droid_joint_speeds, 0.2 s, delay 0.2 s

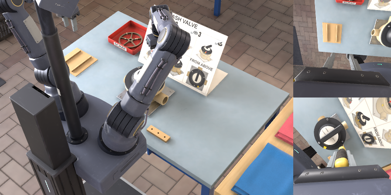R joints -8 36 28 92 -35 71 -14, 454 -46 260, 0 0 -100, 89 -46 0, 29. L joints 3 -4 -15 109 -21 70 -12, 325 376 307, 0 0 -100, 0 -100 0, 46. Torso joints 567. Base. Camera -645 -980 1540, 50 47 -73, 65 -76 -5

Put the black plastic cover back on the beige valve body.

[0.22, 0.14, 0.39, -0.04, -0.23, 0.17, -2.06, 1.00, 0.00, 0.00, 0.00, 0.00, 0.00, 0.00, 0.00, 0.58, 0.000, 0.000, 0.000, 0.00]
